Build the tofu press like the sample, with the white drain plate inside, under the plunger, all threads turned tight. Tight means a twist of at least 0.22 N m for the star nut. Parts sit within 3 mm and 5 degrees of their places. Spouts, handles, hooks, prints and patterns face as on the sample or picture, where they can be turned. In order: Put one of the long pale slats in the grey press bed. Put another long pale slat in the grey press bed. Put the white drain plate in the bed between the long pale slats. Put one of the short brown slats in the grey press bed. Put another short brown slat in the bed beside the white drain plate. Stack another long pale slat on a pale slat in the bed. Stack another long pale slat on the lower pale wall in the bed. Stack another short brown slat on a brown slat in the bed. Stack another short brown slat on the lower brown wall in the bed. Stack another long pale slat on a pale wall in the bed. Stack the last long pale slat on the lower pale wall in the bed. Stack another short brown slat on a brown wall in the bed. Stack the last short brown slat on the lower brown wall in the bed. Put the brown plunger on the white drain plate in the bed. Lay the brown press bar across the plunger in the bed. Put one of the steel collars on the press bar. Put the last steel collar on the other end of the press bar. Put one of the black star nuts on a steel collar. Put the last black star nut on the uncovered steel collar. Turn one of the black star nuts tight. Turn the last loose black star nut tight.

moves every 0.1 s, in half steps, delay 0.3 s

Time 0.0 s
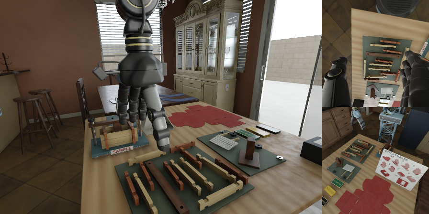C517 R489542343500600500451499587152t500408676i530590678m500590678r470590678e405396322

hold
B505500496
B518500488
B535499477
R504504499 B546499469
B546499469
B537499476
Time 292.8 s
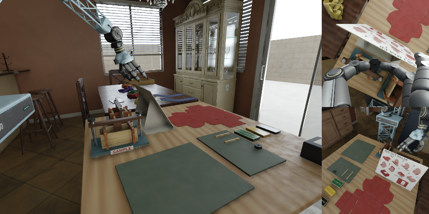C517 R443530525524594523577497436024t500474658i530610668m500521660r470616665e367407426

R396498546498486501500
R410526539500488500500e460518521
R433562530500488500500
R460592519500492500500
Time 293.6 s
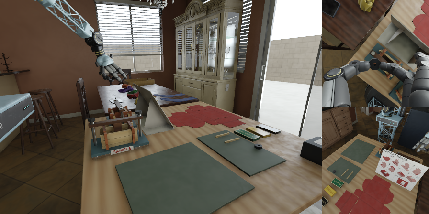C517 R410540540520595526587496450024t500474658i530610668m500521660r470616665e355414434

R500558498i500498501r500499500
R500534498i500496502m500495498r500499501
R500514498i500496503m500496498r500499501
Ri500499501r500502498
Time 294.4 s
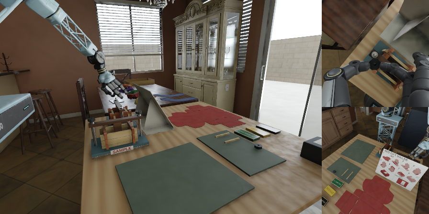C517 R410562540519595526586496450024t500474658i530606670m500521660r470613667e357422441

R504502507
R506502508
R504504507
R505504505
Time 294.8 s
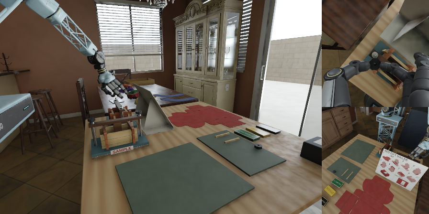C517 R410562541519595526586496450024t500475658i530609668m500521661r470611668e357423442

R506504508
R506502508502500500500
R506502508
R504502507
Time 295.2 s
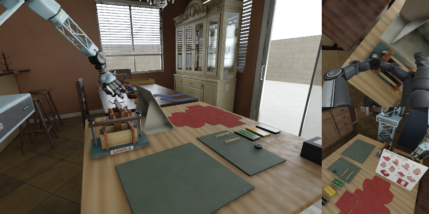C517 R411563542519595526586496450024t500474658i530609668m500521661r470612667e358424443

R504502507
R504502507500500502500
R505502505
R503504503
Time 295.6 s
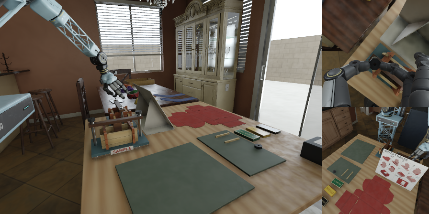C517 R412564544519594527586497450024t500474658i530609668m500521661r470612667e359426444

R500508500
R500510500
R500510498
R500508500
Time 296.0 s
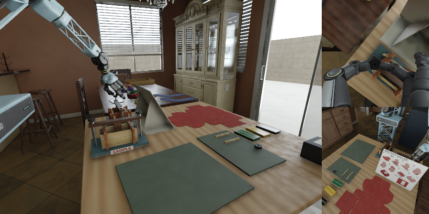C517 R413565545518595526586497450024t500474658i530609668m500521661r470612667e360427445

R500508498
R500508500
R500508500
R500500500
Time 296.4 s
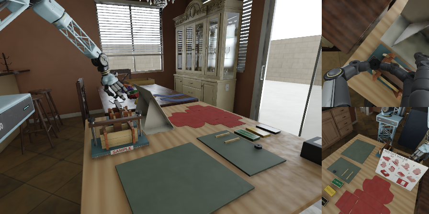C517 R413567545518595526586497450024t500475658i530609668m500521660r470612667e360428446

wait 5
Rm500497499
Rt500501500m500499500r500502499
Rt500499500m500501500r500501500
hold
R500498500t500498500m500501500
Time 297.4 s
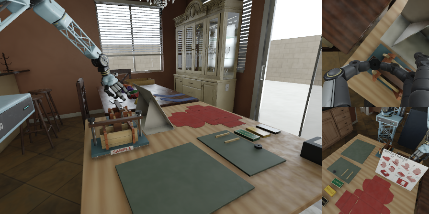C517 R413567545518595526586497450024t500474658i530609668m500521660r470612667e360428446

R500492500t500498500m500502500
R500476498t500497500i500501499m500503500
R504458499t500497500i500508495m500505500r500507495
R513434499i500511492
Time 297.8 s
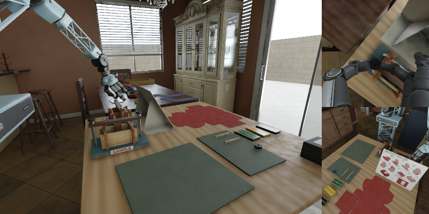C517 R413567545518595526586497450026t500473658i530609668m500523660r470612667e360427446

R527416501500502500500i500511492
R548410498500506500500i500508494r500505496
R570416493500508500500i500505496r500505496
R590434488500510500500i500503497r500505496
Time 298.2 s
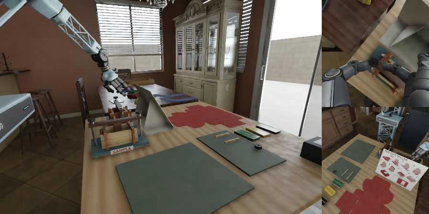C517 R415555545519595527586497450033t500471658i530619662m500527660r470616664e360422441

R599450484500512500500r500505495
R607466477500512498500r500504496
R610478474500512498500r500504496
R611490468500512500500
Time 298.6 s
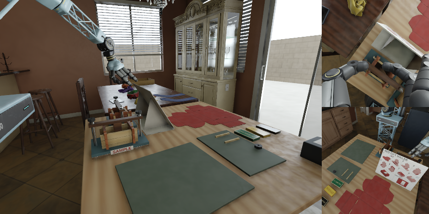C517 R432540543520595525583497444034t500470658i530624658m500527660r470621660e367418438

R611498468500512500500
R610504466500510498500
R607508461500510498500
R606510456502512499500
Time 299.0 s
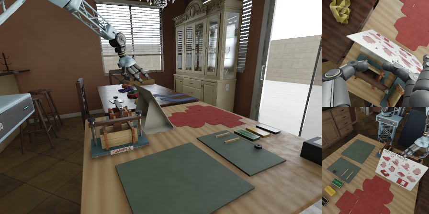C517 R455538537523594524578497437034t500470658i530624657m500527660r470620661e377419438

R606516455502512499500
R604518454500512498500
R603518452500512498500
R601516449500510498500
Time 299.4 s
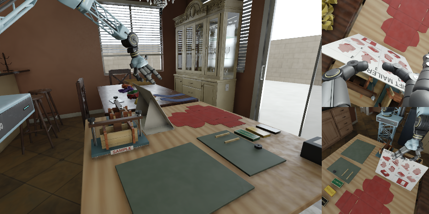C517 R477540529525594523572497431034t500470658i530624657m500527660r470621661e389421437

R600518447500510498500
R600520445500512500500
R599520442500512498500
R598518438500512498500
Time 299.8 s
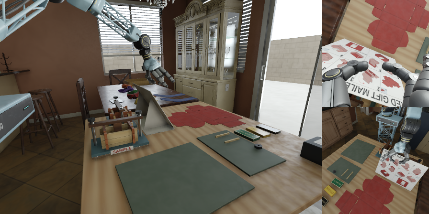C517 R495543520527594521568497426034t500470658i530624657m500527660r470621661e397424437

R594518437500512498500
R592518437500512498500
R593520435500510498500
R591518432500510498500
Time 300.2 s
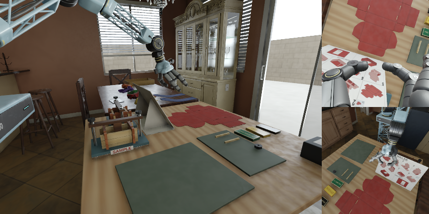C517 R518548506530594518560496420034t500470658i530624657m500527660r470621661e412430435

R592516430500512498500
R588518429500512498500
R588520429500512498500
R588518427500512498500
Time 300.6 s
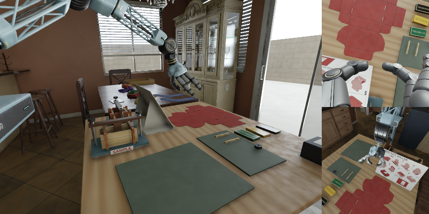C517 R537552493532594516554496416034t500470658i530624657m500527660r470621661e424434432

R587518425500510498500
R587518425500510498500
R585518424500512498500
R583518424500512498500
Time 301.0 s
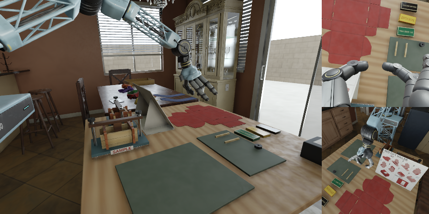C517 R555556478533593513547496412034t500470658i530624657m500527660r470621661e436440427

R582518422500512498500
R582518420500512498500
R582522422500512498500
R581524423500510498500
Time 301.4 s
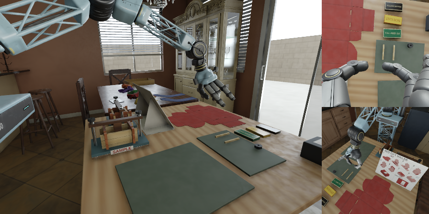C517 R572559462535593510540495408034t500470658i530624657m500527660r470621661e447448421

R580526421500510498500
R580532421500512498500
R577538424500512498500
R574548428500510498500
